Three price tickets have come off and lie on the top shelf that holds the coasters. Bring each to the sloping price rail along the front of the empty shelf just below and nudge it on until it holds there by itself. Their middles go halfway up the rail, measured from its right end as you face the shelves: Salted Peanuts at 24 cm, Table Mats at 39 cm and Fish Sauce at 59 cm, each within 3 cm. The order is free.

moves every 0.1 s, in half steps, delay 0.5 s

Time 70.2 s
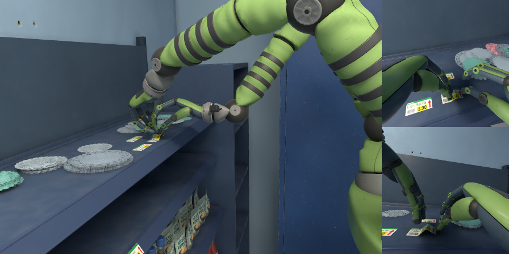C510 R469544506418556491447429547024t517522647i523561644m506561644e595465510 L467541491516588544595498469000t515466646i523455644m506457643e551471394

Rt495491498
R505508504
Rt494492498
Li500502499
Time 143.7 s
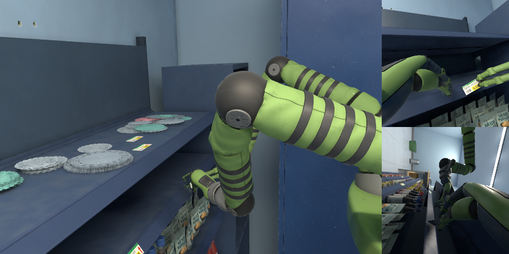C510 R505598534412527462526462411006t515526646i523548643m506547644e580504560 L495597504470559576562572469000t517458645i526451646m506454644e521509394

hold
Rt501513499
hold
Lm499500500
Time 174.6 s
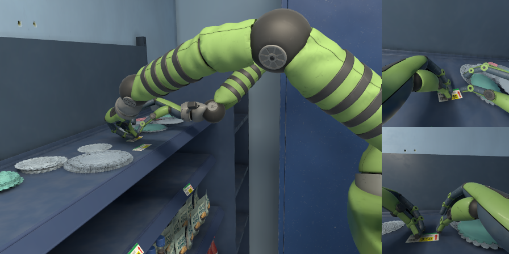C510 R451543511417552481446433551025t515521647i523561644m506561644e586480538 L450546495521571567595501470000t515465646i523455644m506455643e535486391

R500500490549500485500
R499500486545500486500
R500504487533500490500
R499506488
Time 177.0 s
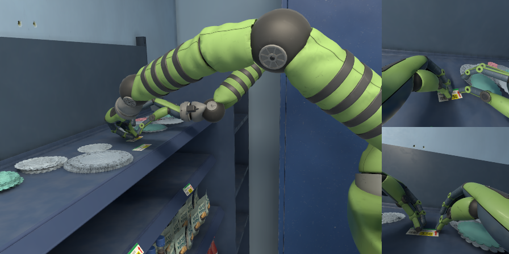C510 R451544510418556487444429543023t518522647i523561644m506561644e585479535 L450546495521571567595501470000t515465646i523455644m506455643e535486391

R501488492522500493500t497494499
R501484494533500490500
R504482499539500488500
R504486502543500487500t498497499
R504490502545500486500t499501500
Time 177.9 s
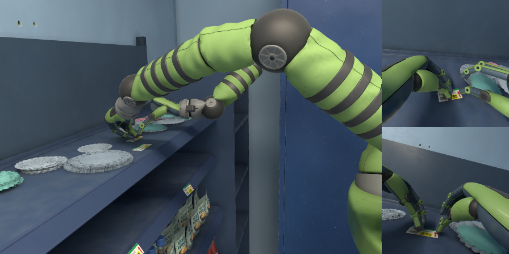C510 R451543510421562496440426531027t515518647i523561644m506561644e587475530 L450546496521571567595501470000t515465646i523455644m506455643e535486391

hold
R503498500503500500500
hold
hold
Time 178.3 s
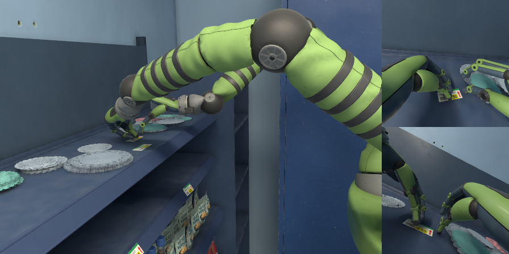C510 R452542511426566510435425515025t515520647i523561644m506561644e587473526 L450546496521571567595501470000t515465646i523455644m506455643e535486391

R502506493504500499500
R500512487506500498500
R499512483506500498500
R497508482
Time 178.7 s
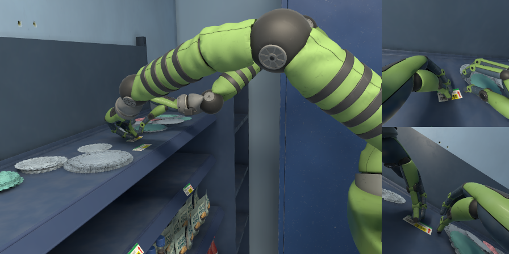C510 R452543511427567513434425512025t515521647i523561644m506561644e587473525 L450546496521571567595501470000t515465646i523455644m506455643e535486391

R495506481
R494504479t501498500
R496504478
R497504480t502496500
hold
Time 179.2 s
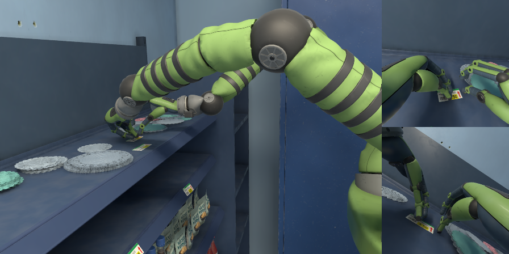C510 R451544510427567515434426510023t514522647i523561644m506561644e586474523 L450546495521571567595501470000t515465646i523455644m506455643e535486391

R499504486t505496500
Rt507496500
R501504489496500501500t508495500 L502500499
R502504493484500505500
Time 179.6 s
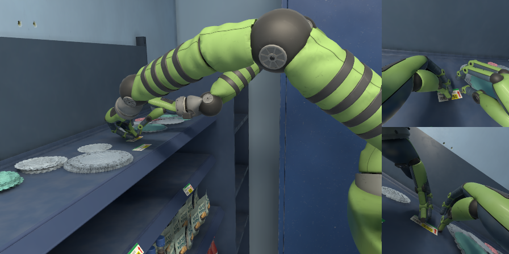C510 R451544507427567516434426510022t512523646i523561644m506561644e585474522 L450546496521571567595501470000t515465646i523455644m506455643e535486391

R504504499469498509500t509495501
R505504504457498513500t510495501
R506504505453498514500t511495500
R503502500463498511500t511495500
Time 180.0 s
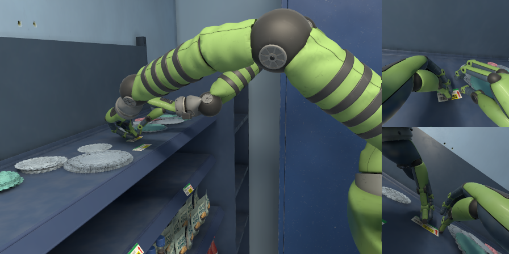C510 R450544507427567516434426509023t511522646i523561644m506561644e585474521 L450546496521571567595501470000t515465646i523455644m506455643e535486391

R501498494t511495500
R500494487t511495500
R499492483
R499492483t511496500
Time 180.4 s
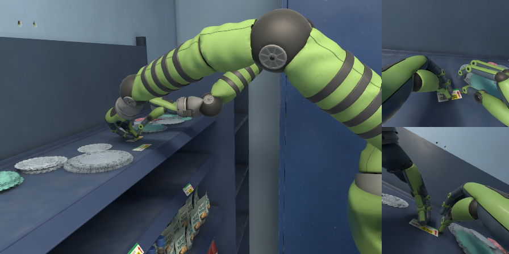C510 R451544509424565505438425522024t512522647i523561644m506561644e585475526 L450546496521571567595501470000t515465646i523455644m506456643e535487391

R501490482t511497500
L502498496
Rt511499500
Rt511499500
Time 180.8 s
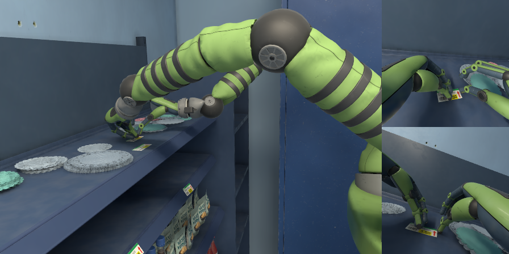C510 R451543510422563500439426528026t513520646i523561644m506561644e586476529 L450546496521571567595501470000t515465646i523455644m506456643e535487391

R500498480
hold
hold
R500502487
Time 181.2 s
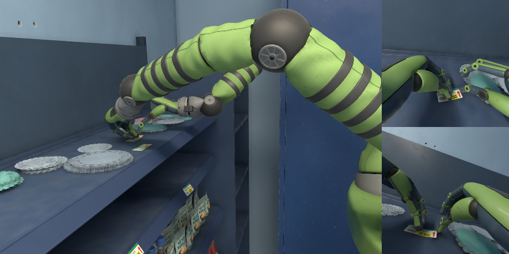C510 R451542510422563500440425528026t514520647i523561644m506561644e586475529 L450546496521571567595501470000t515465646i523455644m506456643e535486391

R503504490
R504506492
R504506492
R505506491t507496500
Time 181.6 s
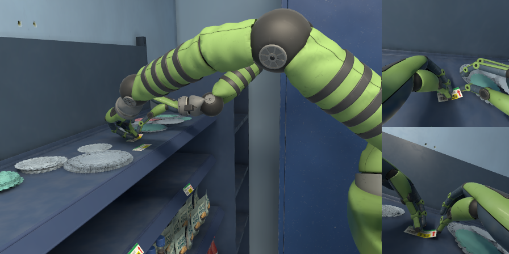C510 R451542510422563499440426528024t515521647i523561644m506561644e586475529 L450546496521571567595501470000t515465646i523455644m506455643e535486391

R504506489t506496500
hold
Rt497499500
R503498500t496500500 L504498502
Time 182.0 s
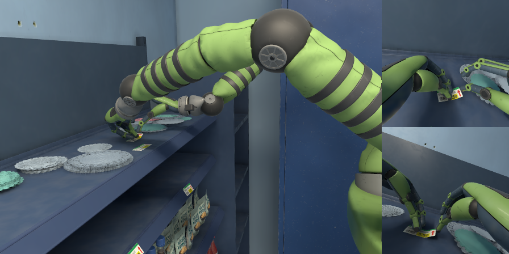C510 R451542510422563499440426529023t518522647i523561644m506561644e587475530 L450546496521571567595501470000t515465646i523455644m506455643e535487391

R504498502t494501500
R503498500t494502500
hold
hold
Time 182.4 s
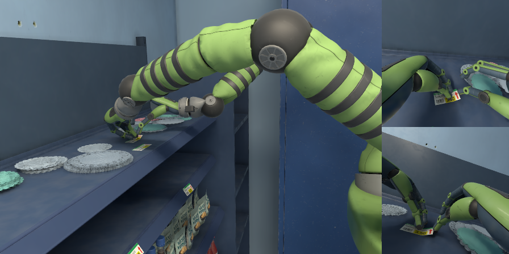C510 R451543509422563498439426529027t523519647i523561644m506561644e586475529 L450546495521571567595501470000t515465646i523455644m506456643e535487390

R504496495512500496500 L504492499
R504496489522498493500 L503486498501500502500
R503498485533498490500 L504480492
R501502484537498489500 L502480486
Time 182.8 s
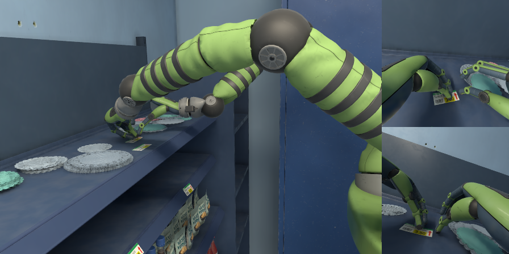C510 R451543509422563498440426529025t516520647i523561644m506561644e586475529 L450546495521571567595501470000t515465646i523455644m506456643e535486391

R500506487528500491500 L500486477
R499508488 L500492470
R499508488 L500496470
R497508487503500500500 L500498477
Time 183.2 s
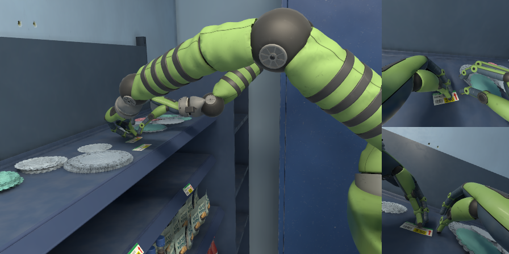C510 R452543508424565503437425522025t515520647i523561644m506561644e587474527 L450545495521571567595501470000t515465646i523455644m506455644e536486390

R498506484e486510498 L500500487
R497504482
R497504487t501496500
hold
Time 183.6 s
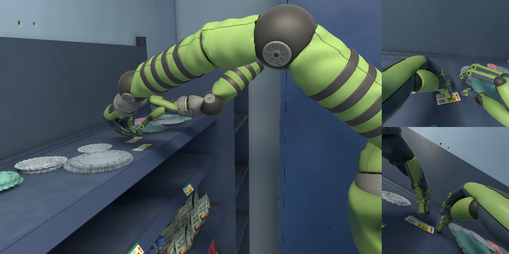C510 R451544507426567511435426513023t515522647i523561644m506561644e586474523 L450543491520571568595502470000t515465646i523455644m506455644e536485387

Rt502495500 L504498499
Rt502494500
Rt503494499
Rt503493499
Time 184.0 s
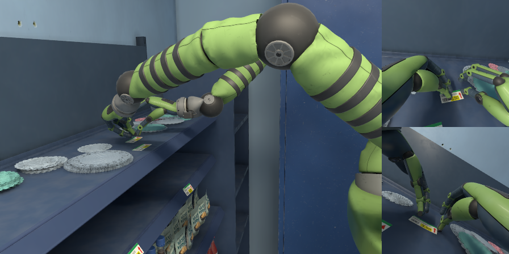C510 R451544505426566512435425513021t514524647i523561644m506561644e585474523 L449543490520571568595501470000t515465646i523455644m506455644e536485386

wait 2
Rt504492500 L500506500
L500514500
L500518500
Rt504492499 L500516500
Rt504492499 L502510499
Rt504491499 L502506499
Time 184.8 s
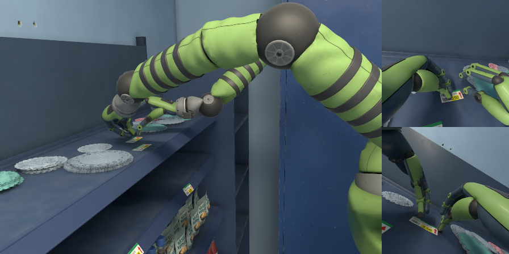C510 R451544505426566512435425512022t513523646i523561644m506561644e585475523 L450544490520571568595501470000t515465646i523455644m506455644e536485386

R501506492t504491499
R501506489t504491499
hold
R500506487t505491499
